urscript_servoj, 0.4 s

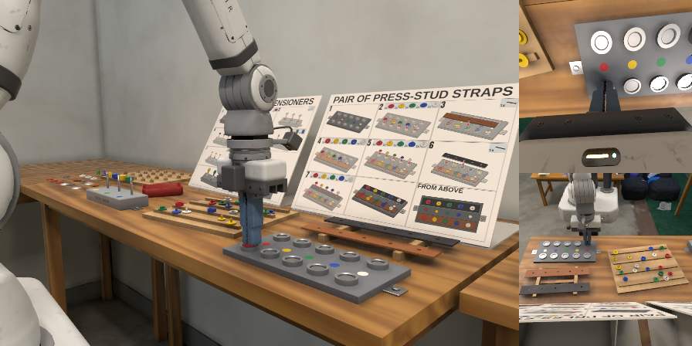R joints -11 18 128 0 34 8, 448 77 30, 0 0 -100, 6 -100 0, 3. Torso joints 400. Camera 65 -409 212, 63 77 -13, 77 -64 -2
servoj([-0.1983, 0.3090, 2.2411, -0.0062, 0.5919, 0.1426])
rq_move(249)
set_torso([0.400])

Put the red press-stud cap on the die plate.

servoj([-0.1985, 0.3084, 2.2404, -0.0061, 0.5932, 0.1428])
rq_move(223)
